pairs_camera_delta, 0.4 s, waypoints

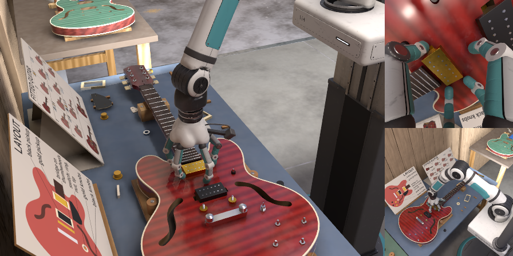R -5 99 1137, -1 84 55, -93 19 -31, 77, tips 0 -64 147, 60 -19 147, 21 30 148, -22 31 148, -111 -36 130. Base. Camera 802, -3 -83 -56

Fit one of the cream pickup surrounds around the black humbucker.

position x=-1 y=-34 z=-23 rotation rx=+0.7 ry=+1.1 rz=-1.7 grip=-1 thumb thumb_x=+0 thumb_y=+0 thumb_z=+0 index index_x=+0 index_y=+0 index_z=+0 middle middle_x=+0 middle_y=+0 middle_z=-1 ring ring_x=+0 ring_y=-1 ring_z=-1 little little_x=-1 little_y=+0 little_z=+0 | base forward=+0 left=+0 turn_left=+0.0
